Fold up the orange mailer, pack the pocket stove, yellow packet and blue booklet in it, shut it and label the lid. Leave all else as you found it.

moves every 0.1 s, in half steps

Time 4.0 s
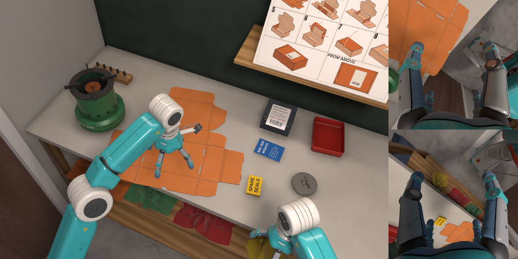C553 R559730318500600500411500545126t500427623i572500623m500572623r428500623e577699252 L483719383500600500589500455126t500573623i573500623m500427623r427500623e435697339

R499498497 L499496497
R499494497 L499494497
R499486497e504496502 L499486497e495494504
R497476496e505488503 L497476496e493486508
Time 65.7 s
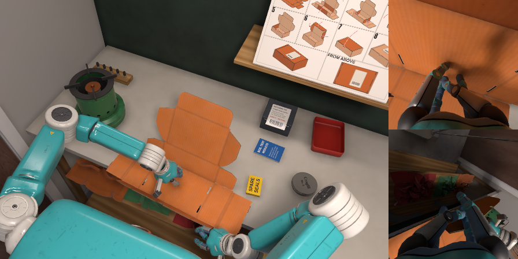C553 R510772341448574542458435563000t500521611i518500631m500525631r474500630e578672320 L483772393528595517419533451000t500479613i519500630m500476629r482500631e401704403

Rr508500501 Lt500498498
Rr507500500 Lr498500500
R501498503 Li500500501r499500500
R508494515496502498500 Lr499500501
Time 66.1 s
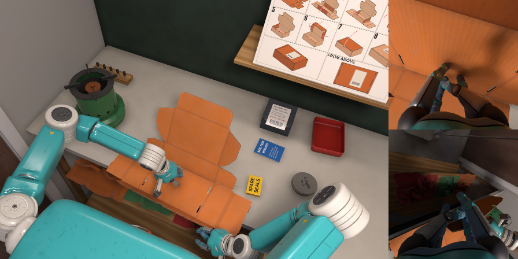C553 R511773341448575542459435564000t500521611i518500631m500525631r481500631e579672320 L483772393528595517419533451000t500479612i518500631m500476629r481500630e401704403

R520484534489506494500 Lt500498498i502500501r498500501
R521474550482506495500 Li503500501r500500501
R511466563475506500500 Li503500501r498500500
R494466570472504501500 Lt500497498
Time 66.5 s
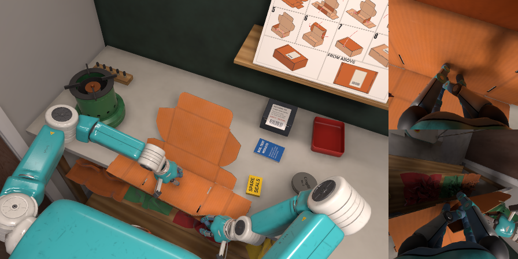C553 R514768350451580534460445573000t500521611i518500631m500524631r482500631e575663319 L483772393528594517419533451000t500479612i517500631m500476629r482500631e401704403

R478474570470498500500 Lr496500500
R463484569470494497500t500501499e455496541 Lt500498499i505500501r499500500
R452492563472492494500t500502498e451510548 Lt500499499i504500501
R445506543473492492500m500497499e449524552 Lr501500500
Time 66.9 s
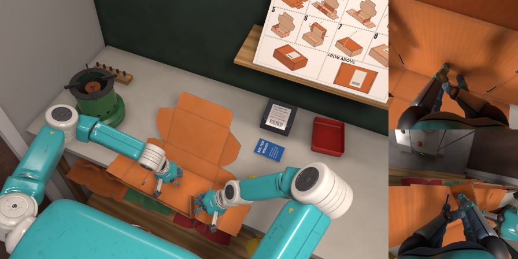C553 R507764364452586514457462582000t500521611i516500630m500525631r482500631e565660327 L483772393528595517419533451000t500478612i517500631m500476629r482500631e401704402

R438518521470494493500t500501499m500498499e452538551 Li505500501r499500500
R452518508476496494500t500501499e468536537 Lr499500500
Ri503500501e487518516 Lt500500499
Lt500500499i504500500r501500500
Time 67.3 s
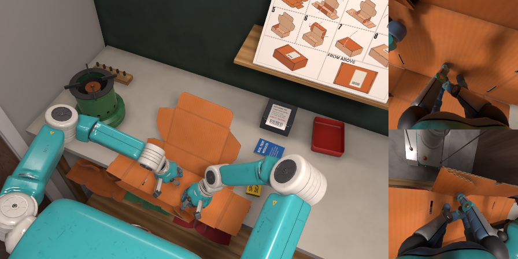C553 R497767367455589499453478585000t500521611i517500630m500525630r482500631e558667335 L483772393528595517419533451000t500479612i518500631m500476629r482500630e401704402

Lt500498498
Ri503500500 Li506500500
R510496499504500502500i503500500m500497500 Li503500500r501500500
R541482495519504503500t500502499e550488463 Lt500497497i504500500
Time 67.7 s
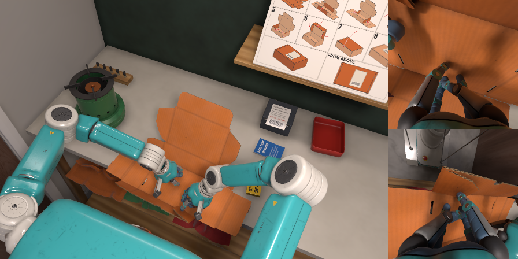C553 R498767366454589500453476585000t500521611i518500631m500525630r482500631e559666334 L483772393528594517419533451000t500479612i519500630m500476629r482500630e401704403

R569476483531506506500t500501499i502500500e575480438 Lt500497498i502500500
R573490453534508509500e560468435 Li501500500
R568504434532506508500i499500500m500497499 Lt500498499
R567506443528502504500t500502498i498500500 Lt500499499i500500501
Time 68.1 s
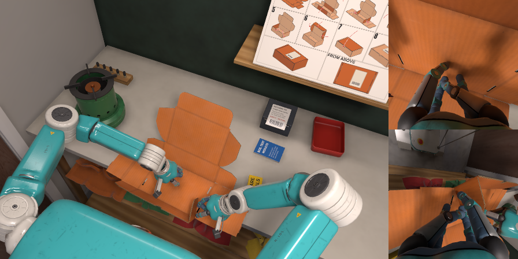C553 R513765358451584523459454579000t500521611i520500631m500525631r482500631e572660321 L483772393528594518419533451000t500478612i520500630m500476629r483500630e401704403

R572504468522498501500t500501499 Lt500501500
R576502507515492497500t500502499 Lr499500500
R584498539507486495500t500501499 Li502500501
R590498560504486493500 Li501500501
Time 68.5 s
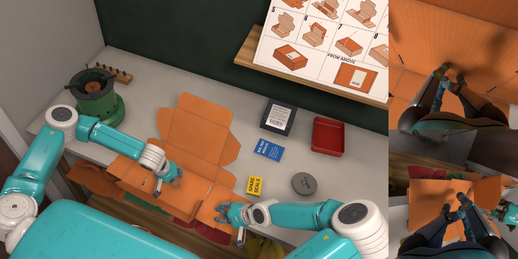C553 R529765358451582530454446570000t500522611i518500631m500525630r482500631e588669304 L483772393528594517419533451000t500480613i518500630m500477629r482500631e401704403

R589498571504486493500t500501499 Lt500499499i500500501
R572498580506484494500 Lt500498499r501500500
R564498587506484494500m500497500e496540528 Li503500500
R556498594506484494500e483538552 Li502500500r501500500
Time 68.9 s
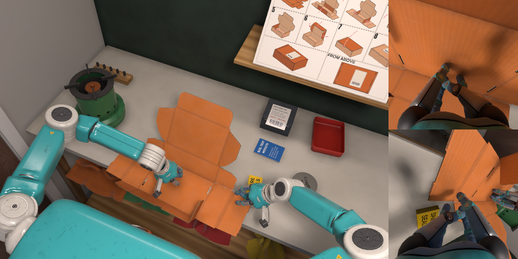C553 R547765374452583528444447563000t500522611i518500631m500525630r482500631e593683301 L483772393528595517419533451000t500479613i517500631m500477629r482500631e401704402

R546500600506484494500e475536559 Lt500500501
R525506600507484492500 Lt500499500i501500500
R499510593507484492500 Lt500498499
R460522574507486492500 Lt500500499
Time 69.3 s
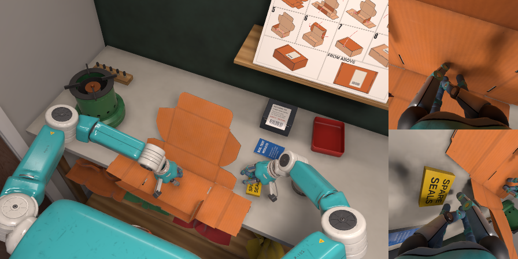C553 R553766394453585525434447553000t500521611i518500631m500525631r482500631e586691316 L483772393528595517419533451000t500479613i518500630m500477629r482500631e401705403

R435530549505488491500 Lr501500500
R453520524503492495500 Lt500502501
Rt500501499 Lt500501500r501500500
R502500501 Lt500497497r501500500
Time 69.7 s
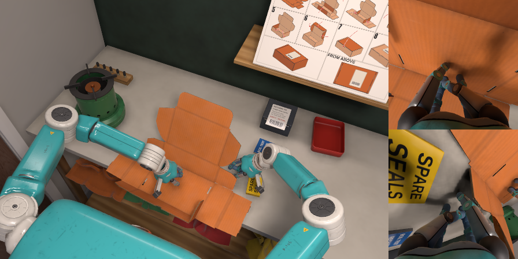C553 R544770401455586524428449548000t500521611i518500631m500525631r482500631e579695324 L483772393528595517419533451000t500480613i518500630m500477629r482500631e401705403

Lt500497498i499500500r501500500
R497498494500502500500m500497499
R486494467496510503500e514472483 Lt500497498r503500499e501512498
R474490443491516504500e522454473 Lt500498499r505500498e501510498
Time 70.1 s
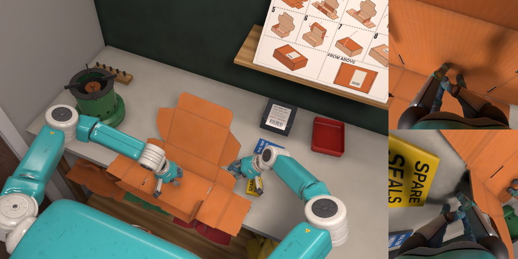C553 R542770398455586525430449550000t500521611i517500631m500525630r482500631e581692322 L483772393528595517419533451000t500479612i518500630m500476629r482500631e401704403

R466486436489520503500e516448475 Lt500499499
R464486441488524505500 Lr501500499
R462480457486528504500i501500500
R463478468485530503500 Lt500500499
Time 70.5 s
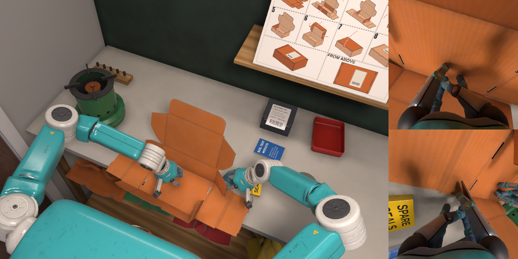C553 R534767386456586525443451566000t500521611i517500630m500525630r482500631e583681318 L483772393528595517419533451000t500479613i518500631m500476629r481500630e401704403

R461482479486532504500i502500500 Lt500501500
R463486484487532507500
R463490489487532507500e465454522 Lt500499499
R460494494488534505500m500497500 Lt500498499r503500500
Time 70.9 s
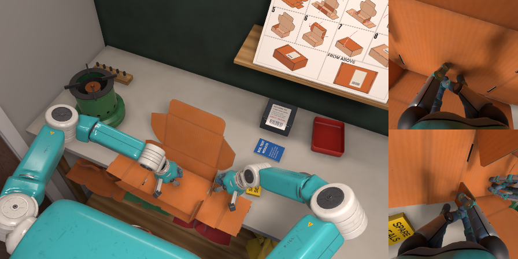C553 R526764382458587527463456582000t500521611i518500630m500524630r482500631e577671321 L483772393528595517419533451000t500480613i518500630m500477629r481500630e401704403

R460498503488534500500i500500501m500496500
R461502509489534499500m500495500
R461506517491534495500i499500500 Lt500500501
R463512523491532491500m500494499
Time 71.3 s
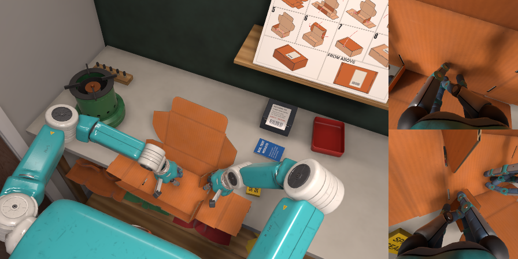C553 R517764383465589531485463591000t500521612i519500631m500524631r482500631e560660330 L483772393528595517419533451000t500480613i518500631m500477629r482500631e401704403

R468518533493532487500 Lt500499499r501500500
R476520535496530486500i499500499
R488512523498518492500t500501499i499500499m500494498 Lr502500499
Rt500501498i505500501m500493498 Lt500500501
